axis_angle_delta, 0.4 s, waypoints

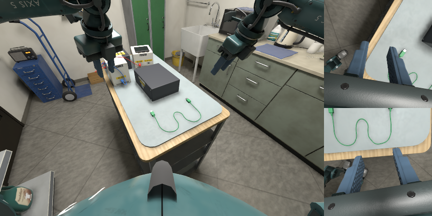R 537 -212 320, 27 19 -94, 60 -80 0, 46. L 500 193 332, 22 23 -95, 75 -66 1, 31. Base. Head 0 45. Camera 111 0 540, 71 0 -71, 0 -100 0

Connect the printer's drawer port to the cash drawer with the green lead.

right position: 8.2 2.2 -12.6; rotation: 0.38 -0.67 -0.64 8.2; gripper: 5.2
left position: 3.2 -7.0 -11.6; rotation: 0.32 -0.33 -0.89 11.7; gripper: 5.2
base: 0.0 0.0 0.0
